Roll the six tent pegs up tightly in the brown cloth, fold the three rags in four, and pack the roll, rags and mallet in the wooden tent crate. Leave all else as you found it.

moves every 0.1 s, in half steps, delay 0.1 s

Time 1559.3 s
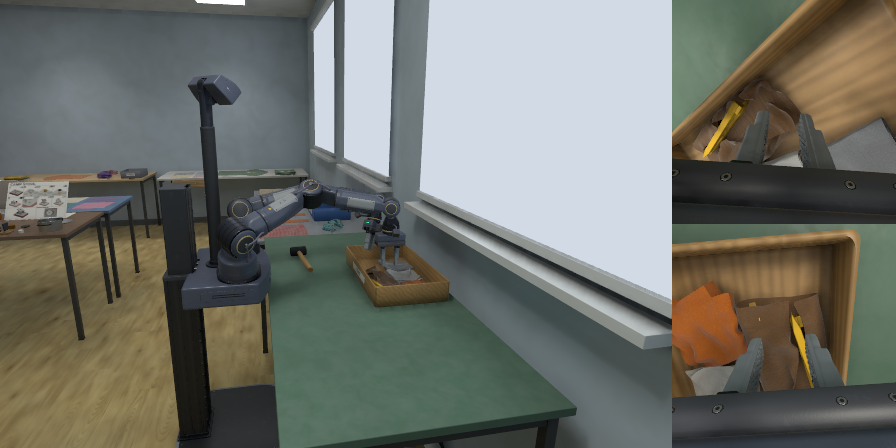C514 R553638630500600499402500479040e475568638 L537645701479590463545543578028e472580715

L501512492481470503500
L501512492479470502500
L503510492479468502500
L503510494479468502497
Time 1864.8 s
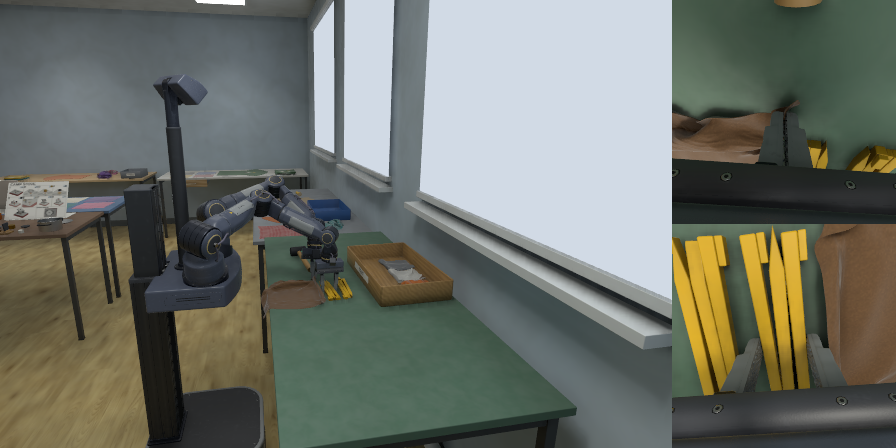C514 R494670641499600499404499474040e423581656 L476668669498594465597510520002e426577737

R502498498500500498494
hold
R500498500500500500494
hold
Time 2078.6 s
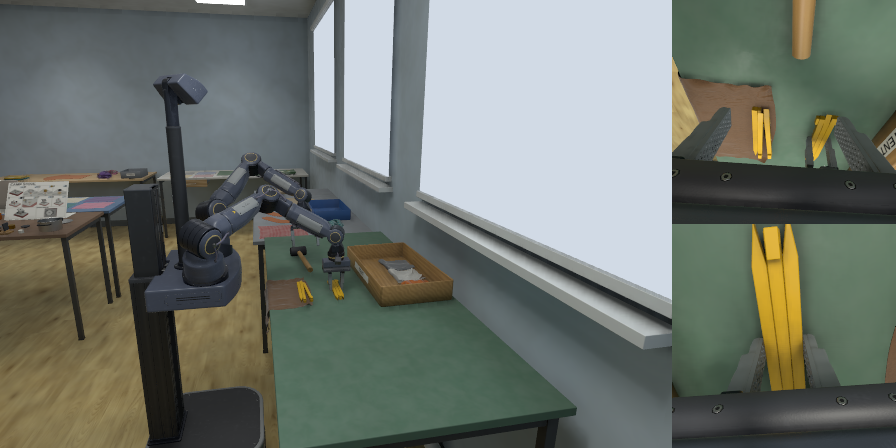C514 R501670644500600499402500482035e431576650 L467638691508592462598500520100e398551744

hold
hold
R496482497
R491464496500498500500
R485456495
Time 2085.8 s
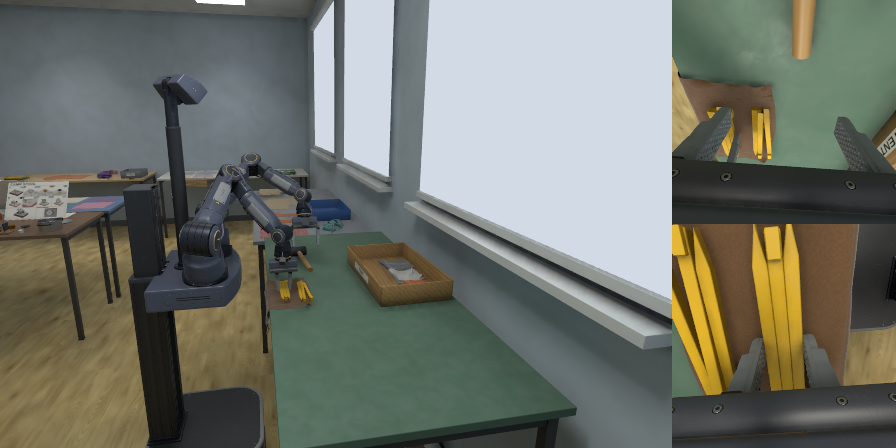C514 R448667635500600500402500479035e394556655 L467638691508592462598500520100e398551744

hold
R498502498
hold
hold
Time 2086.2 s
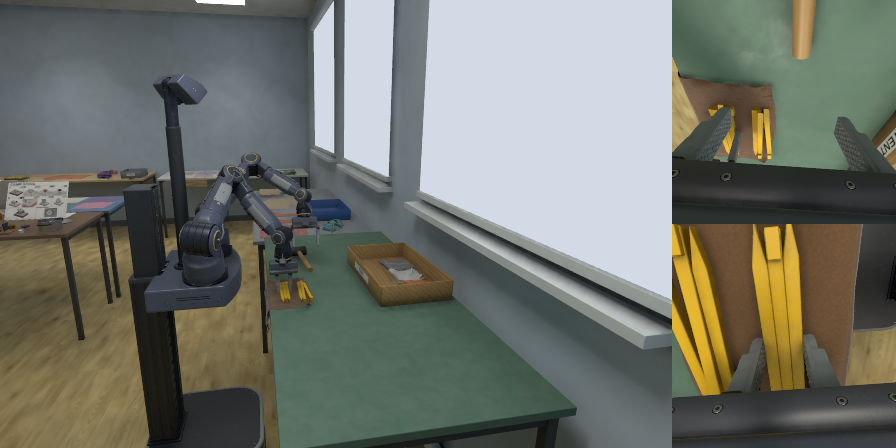C514 R448669635500600500402500479035e394557655 L467638691508592462598500520100e398551744

R498500498
hold
R498502498
hold
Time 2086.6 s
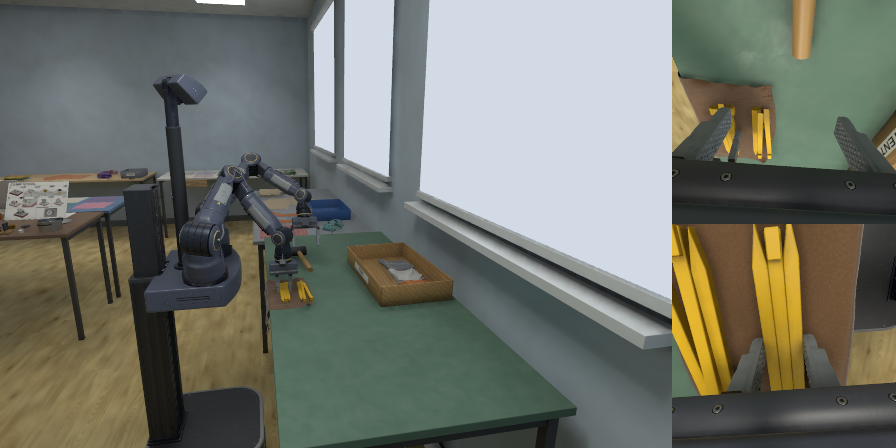C514 R448669635500600500402500479035e395557655 L467638691508592462598500520100e398551744

hold
R498500498
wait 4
R498498498502500500510
R498498498500500500506
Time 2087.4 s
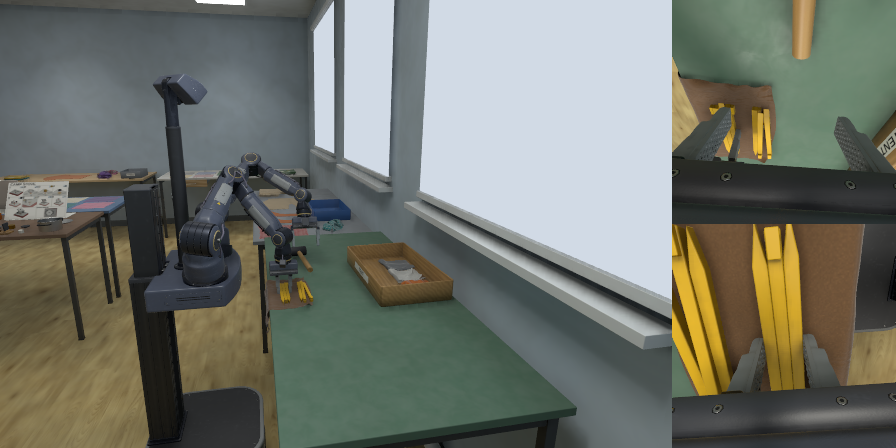C514 R448670635500600500402500479035e395557656 L467638691508592462598500520100e398551744

R498500498500500500500
hold
hold
hold
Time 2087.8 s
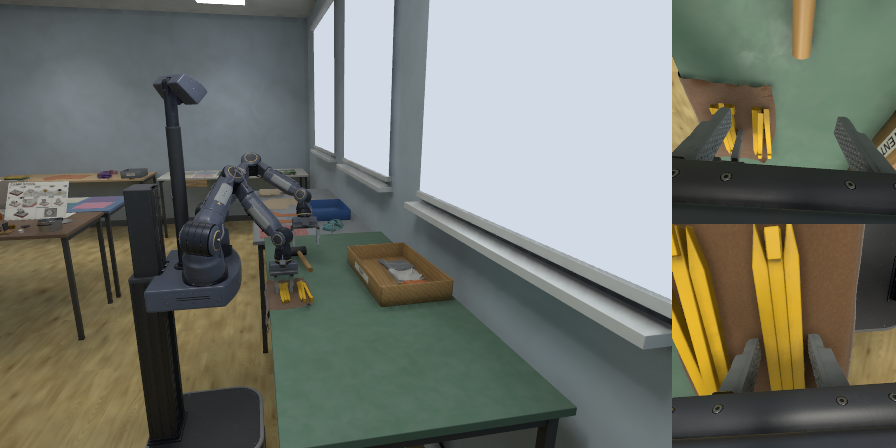C514 R448670635500600500402500479045e395557656 L467638691508592462598500520100e398551744

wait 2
R498498498500500500505
R498496498
R500494500500500500509
R498488500
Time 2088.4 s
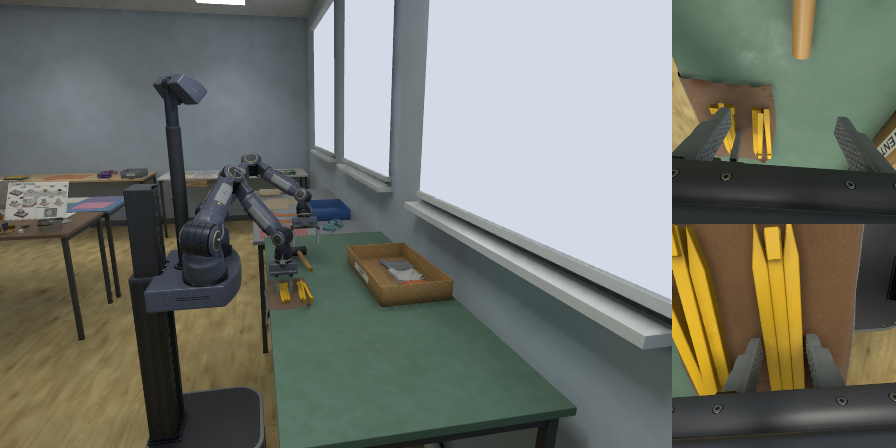C514 R448669635500600500402500479046e395557655 L467638691508592462598500520100e398551744

R498482498500500500503
R498476498
R498472498
R498480498
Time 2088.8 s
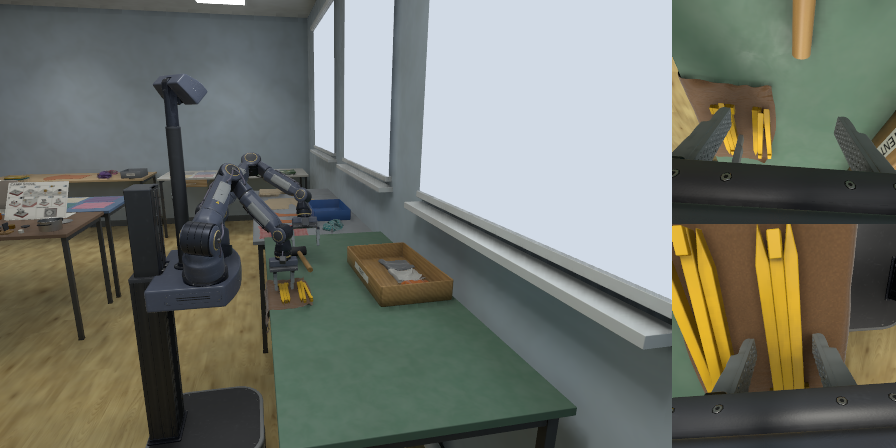C514 R448665635500600500402500479053e393555655 L467638691508592462598500520100e398551744

hold
hold
hold
hold
R514496499502500500503
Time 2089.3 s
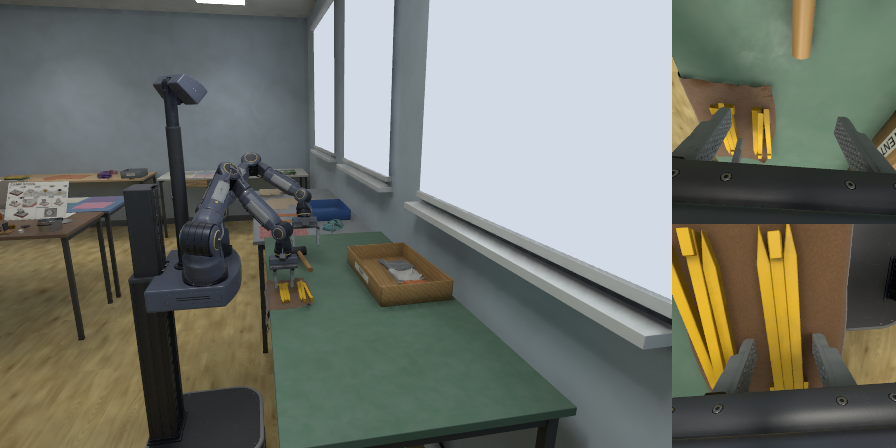C514 R448664635500600500402500479053e392554654 L467638691508592462598500520100e398551744

R528492501502500500504
R536490503
R536490503
R535492500500500498500
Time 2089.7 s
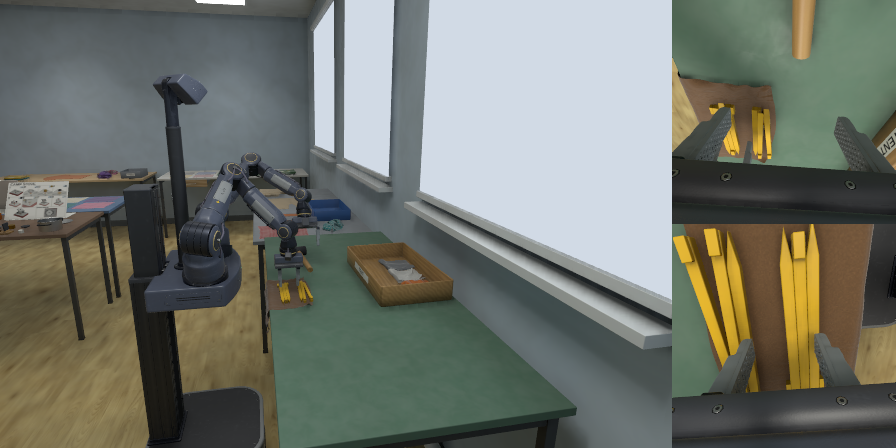C514 R454662635500600500402500479057e396554654 L467638691508592462598500520100e398551744

R536496501e524514504
R536498501
R536500501
R535500500
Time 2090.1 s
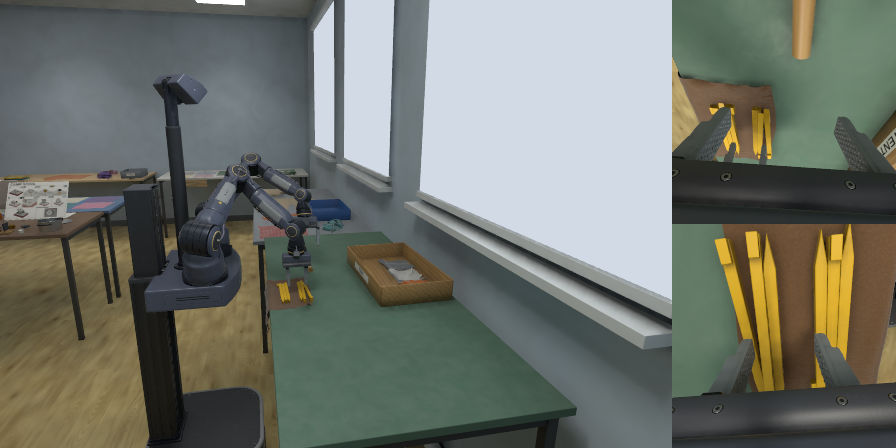C514 R462661636500600500402500479057e401556654 L467638691508592462598500520100e398551744

R533500500
R520500500
hold
hold
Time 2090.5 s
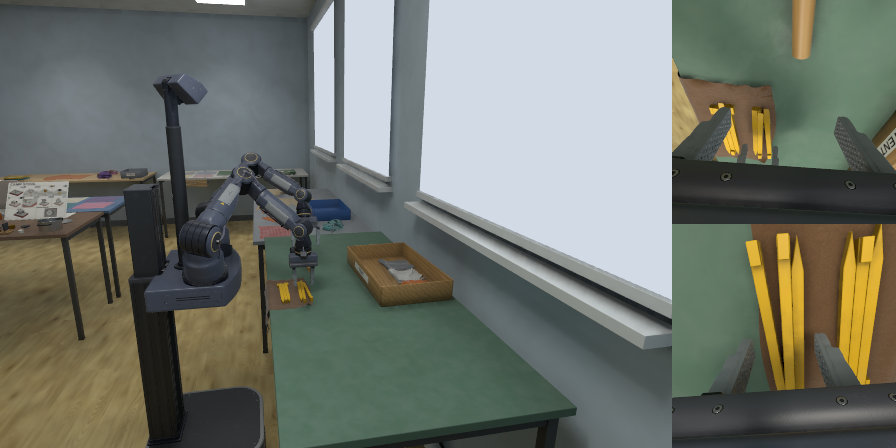C514 R468662636500600500402500479057e406558654 L467638691508592462598500520100e398551744

hold
R498502498
R498506498
R498510498
R498510498
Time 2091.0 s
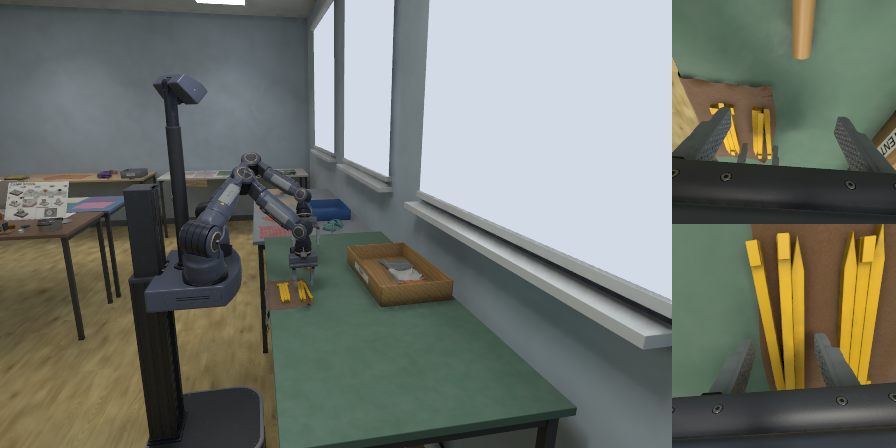C514 R468663636500600500402500479057e407558654 L467638691508592462598500520100e398551744

R498510498
R498510500
R498512500
R498512498
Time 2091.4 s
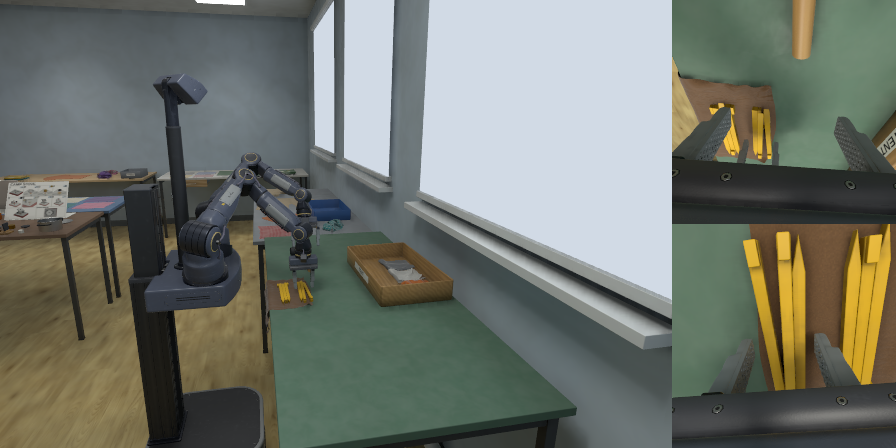C514 R468665636500600500402500479057e408559654 L467638691508592462598500520100e398551744

R498510498
R498510498
R498510498
R498510498
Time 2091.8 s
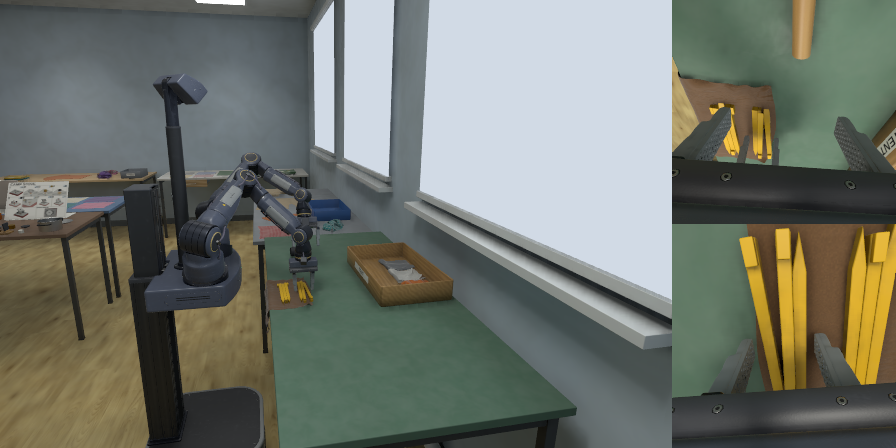C514 R468668636500600500402500479057e409561654 L467638691508592462598500520100e398551744

R498508498
hold
hold
hold
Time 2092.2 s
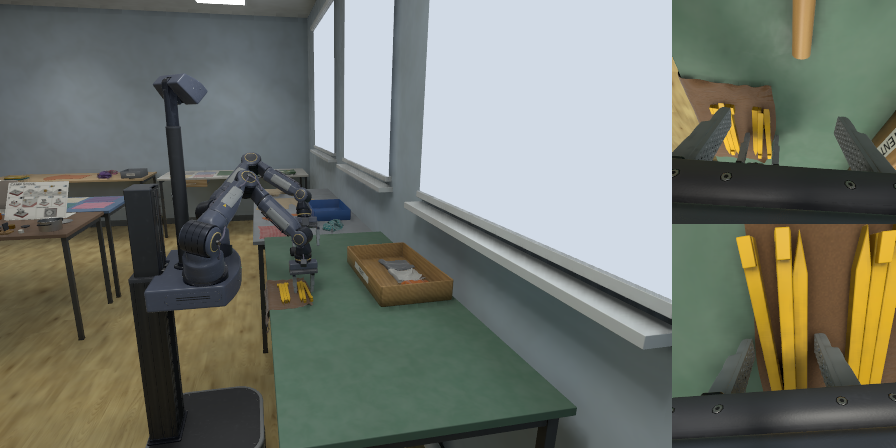C514 R468669636500600500402500479057e409562655 L467638691508592462598500520100e398551744

R498498498500502500495
hold
R496498497500502500500
R496498497500502502500
hold
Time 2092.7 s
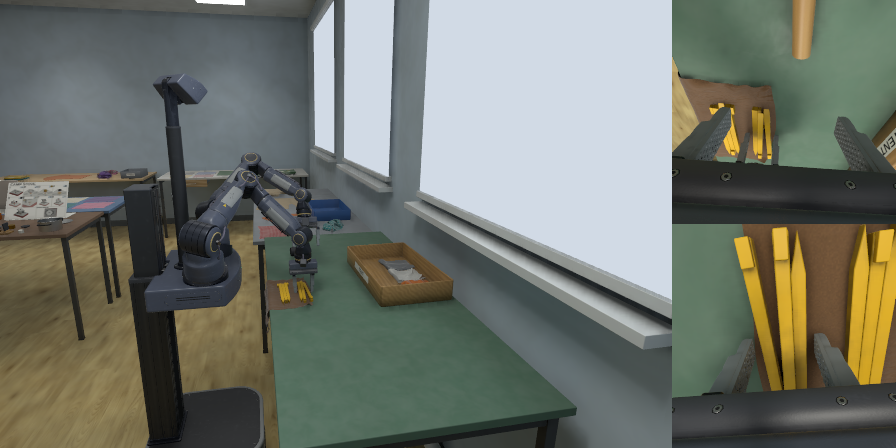C514 R468669636500600500402500481052e409562655 L467638691508592462598500520100e398551744

R498500498500502500495
R496500497
R494498499500502500495
hold
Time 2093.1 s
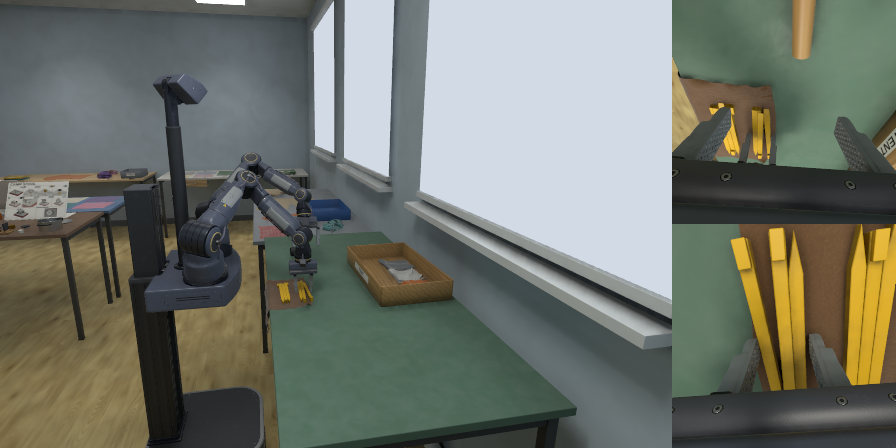C514 R467669636500600500402500482043e409562655 L467638691508592462598500520100e398551744

R496498497500500500495
hold
R498500498500500500495
hold
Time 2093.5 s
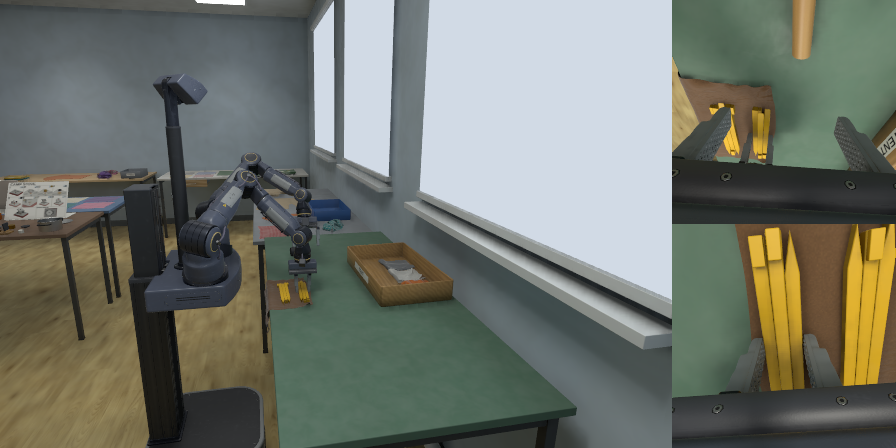C514 R467669636500600500402500482036e409562655 L467638691508592462598500520100e398551744

R498500498500500500495
hold
R498500498500500498495
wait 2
R500500498500500500500
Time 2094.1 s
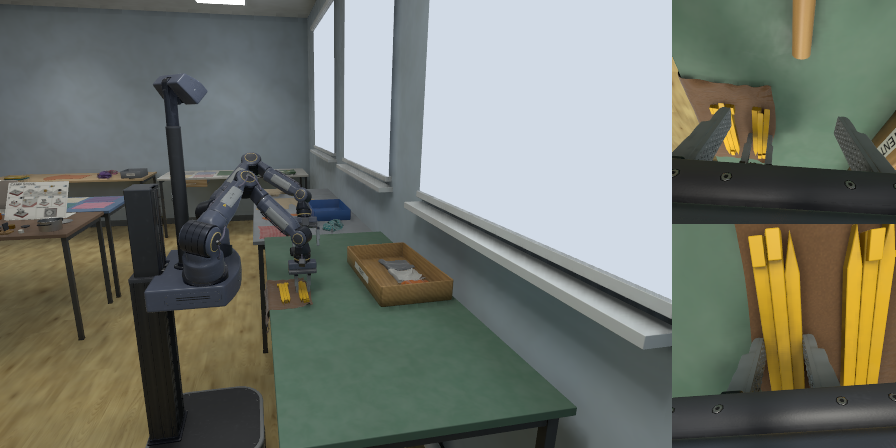C514 R467669636500600500402500482035e408562655 L467638691508592462598500520100e398551744

hold
hold
hold
hold
R498488498
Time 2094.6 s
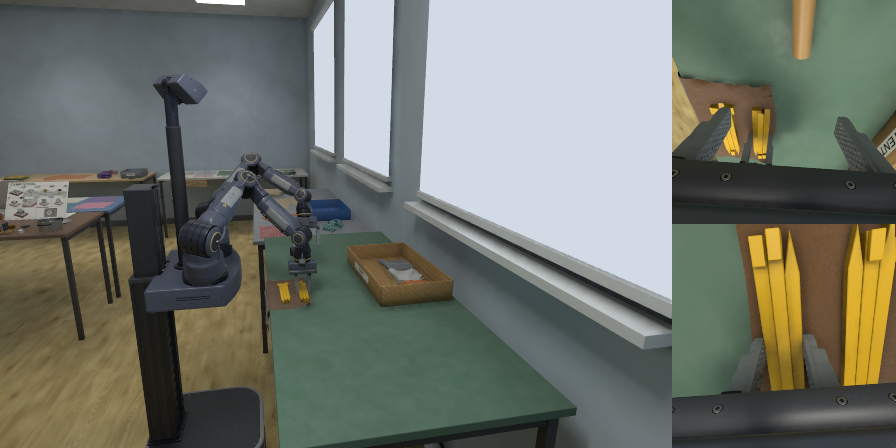C514 R467669636500600500402500482035e409562655 L467638691508592462598500520100e398551744

R496476497
R492470499
R490472498
R485480495500498500500
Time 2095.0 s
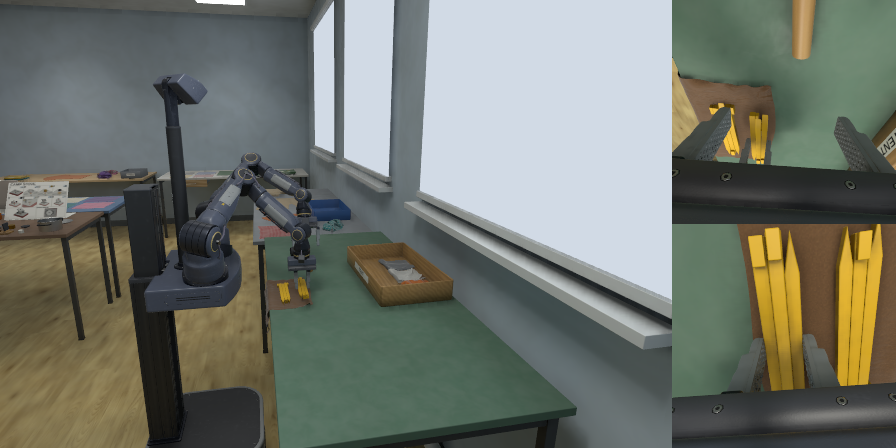C514 R466665636500600500402500482035e407559654 L467638691508592462598500520100e398551744

R479486494
R475492493e479494502
R471496493
R469498494500498500500
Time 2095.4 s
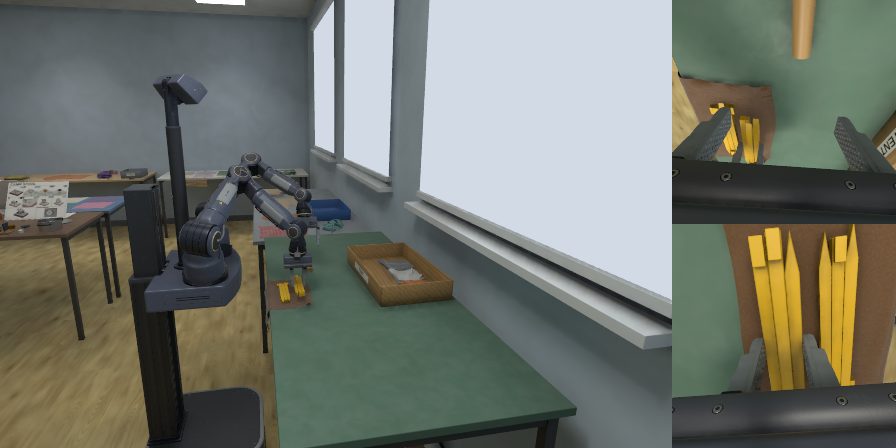C514 R462662635500600500402500482035e403557654 L467638691508592462598500520100e398551744

R470498495
R471498493500498500500
R471498493
R470498495
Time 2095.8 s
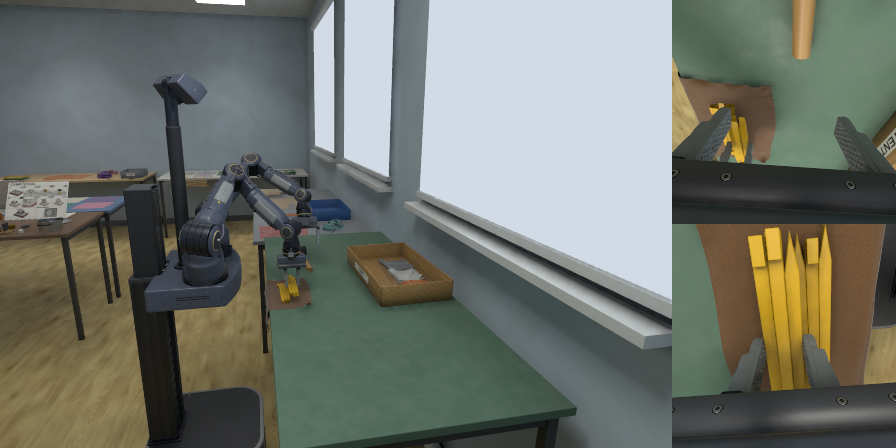C514 R456662634500600500402500480035e398555654 L467638691508592462598500520100e398551744

R470500495
R471504493
R473506491
R483504495
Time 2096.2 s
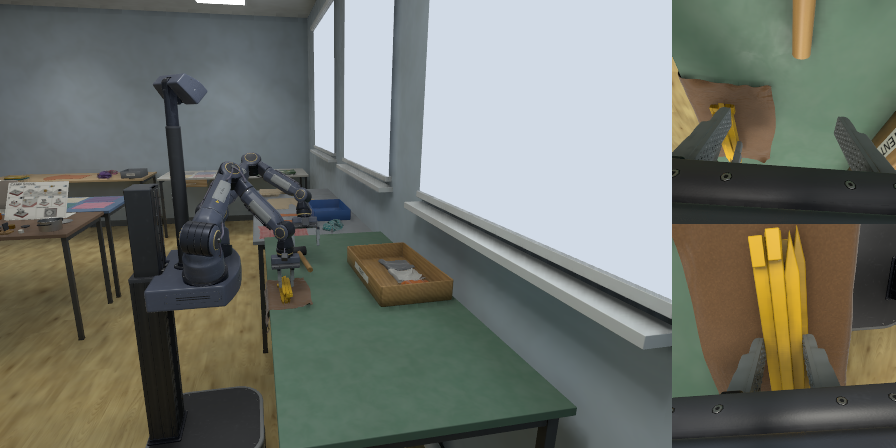C514 R450663633500600500402500480035e394553653 L467638691508592462598500520100e398551744

R494502497
hold
hold
hold
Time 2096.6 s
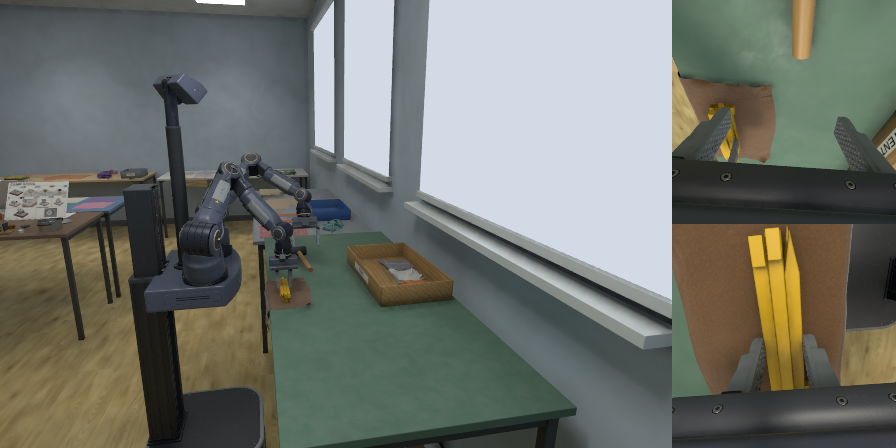C514 R449663633500600500402500480035e393553653 L467638691508592462598500520100e398551744

hold
hold
hold
R498498498
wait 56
R498500498
R498502498
R498504498
R498504498
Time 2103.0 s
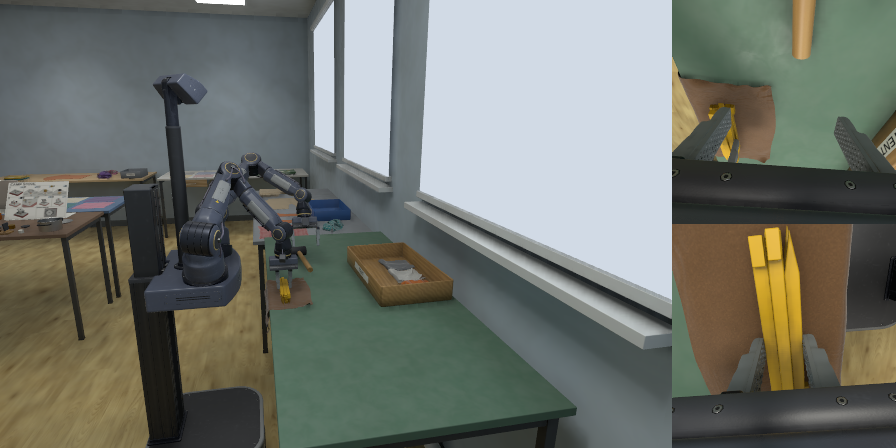C514 R449664633500600500402500480035e394553654 L467638691508592462598500520100e398551744

R498504500
R498504500
R498504498
R498504498
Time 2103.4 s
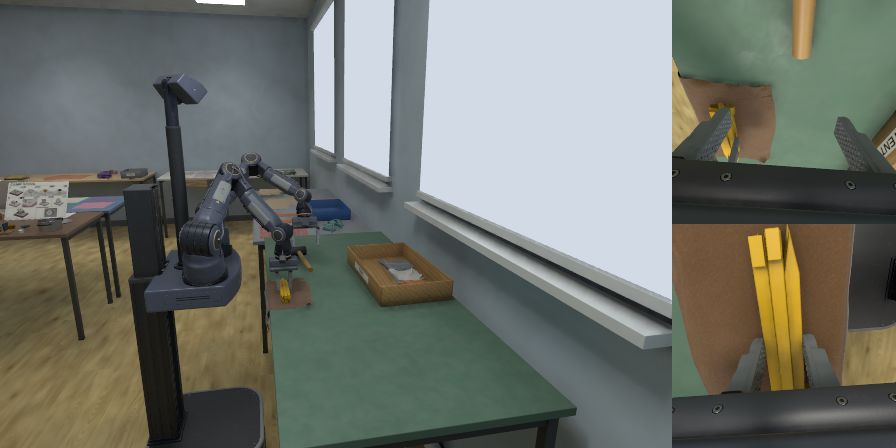C514 R449665633500600499402500480035e394554654 L467638691508592462598500520100e398551744

R498504498
R498504498
R498498498500500500500
hold
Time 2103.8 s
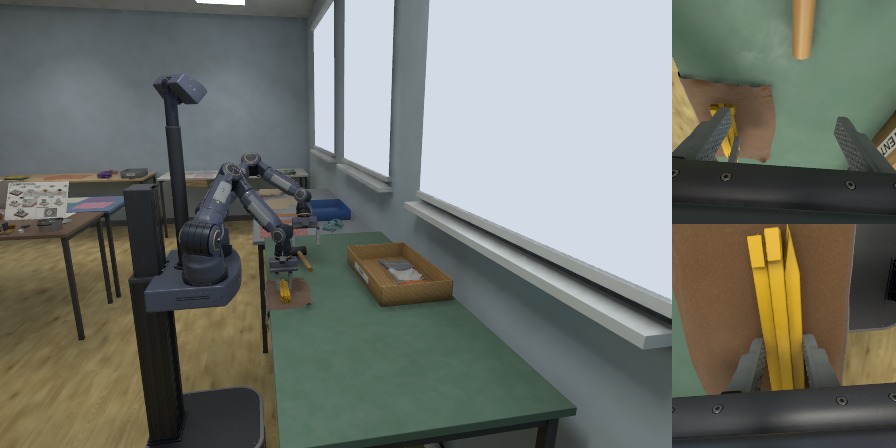C514 R449666633500600499402500480035e394554654 L467638691508592462598500520100e398551744

hold
hold
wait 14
R498496498502500500510
R498496498502500500504
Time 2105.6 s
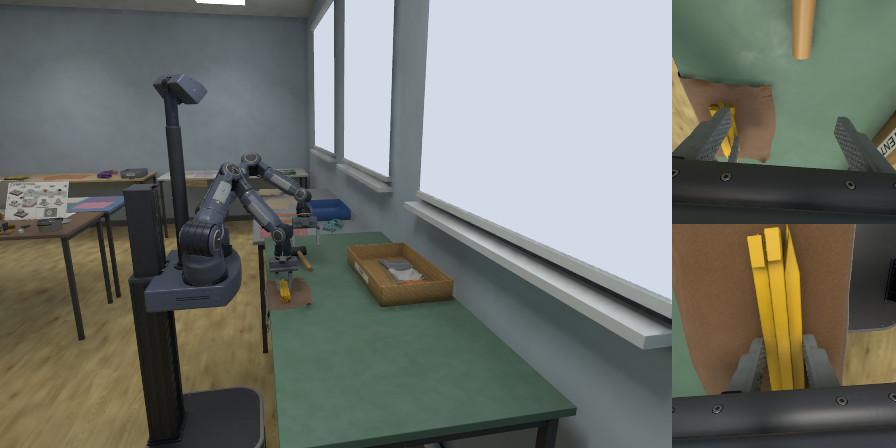C514 R448666633500600499402500480035e394554654 L467638691508592462598500520100e398551744

R500498498
R498502498
R498502498
R498502498
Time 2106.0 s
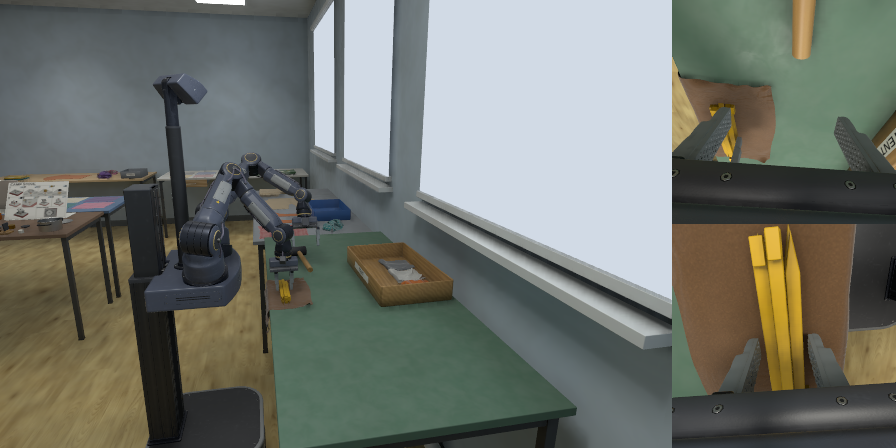C514 R448666633500600500402500480040e395554654 L467638691508592462598500520100e398551744

hold
hold
R498500498
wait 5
R498500500
hold
hold
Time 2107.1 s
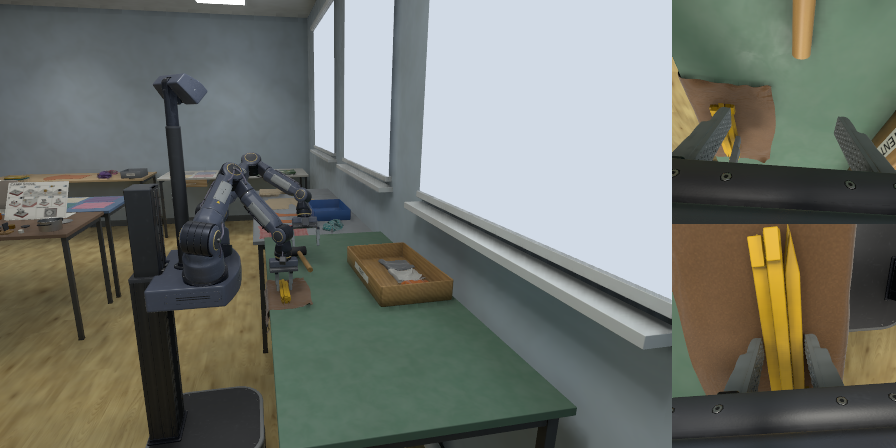C514 R448666633500600500402500480039e395554654 L467638691508592462598500520100e398551744

R500500498
hold
R498496498500500500508 L498500498500500500483
R498478498 L498504489504500501500
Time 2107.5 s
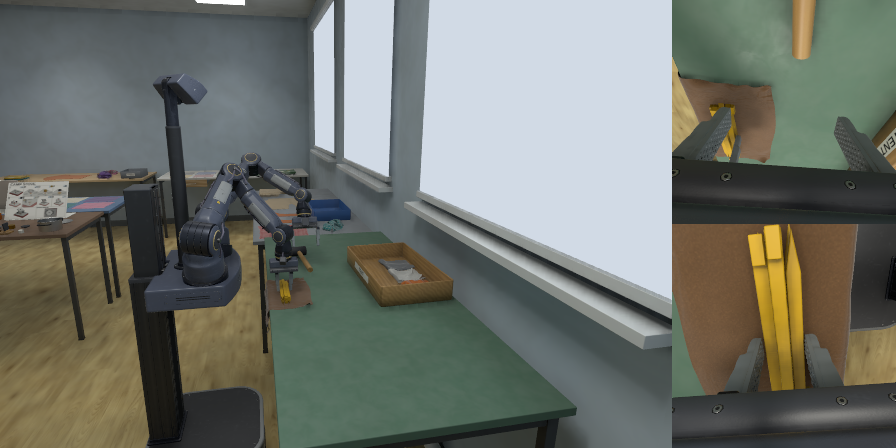C514 R449666633500600500402500480039e395554654 L467638691508592462598500520100e398551744

R499458496500498498509 L496514479510500502477
R506454491 L495518473514500501500
R515460484 L495520473514500503494
R527474476 L497520473514500503500
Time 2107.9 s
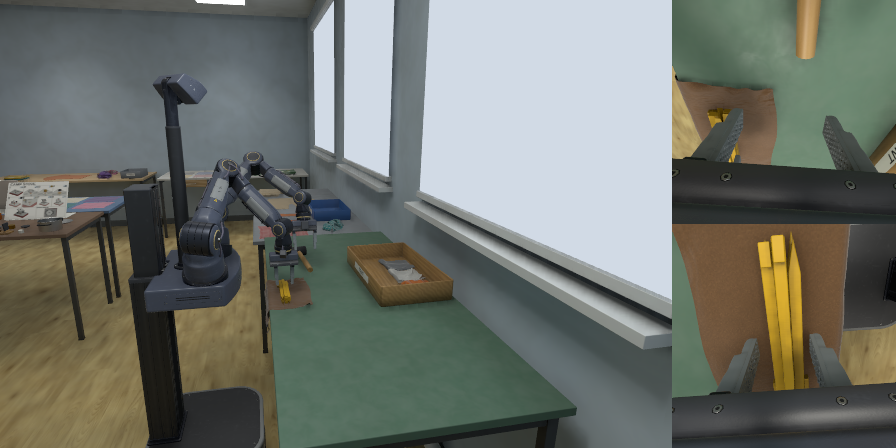C514 R450658632501600500402501479048e392550652 L466641687507595468598500520072e402549741

R536486468 L497520471514500503495
R541494465 L497518471514500503500
R541494465 L497516471514500503494
R541492465 L497516471514500503500
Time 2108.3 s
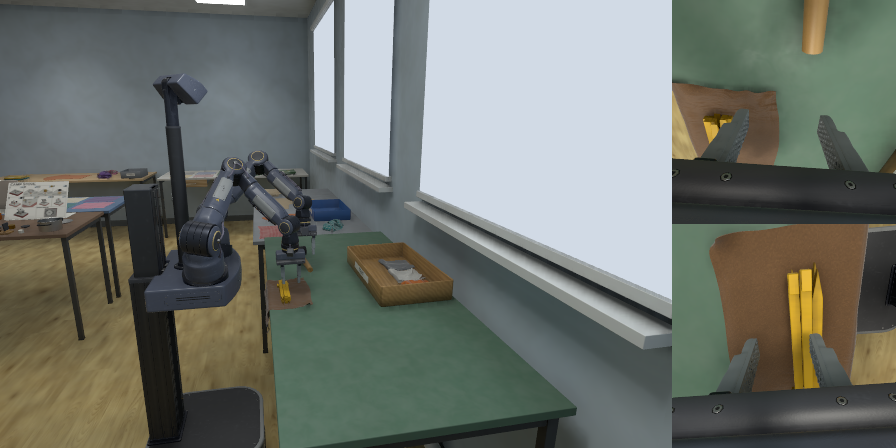C514 R458656626500600500402500479048e399548650 L466646682504597478598500520061e409548735

R541492465 L497518471512500502497
R541496463 L497518471514500503500
R541500463e550512491 L499518471514500503496
R541504463 L499518471514500503500
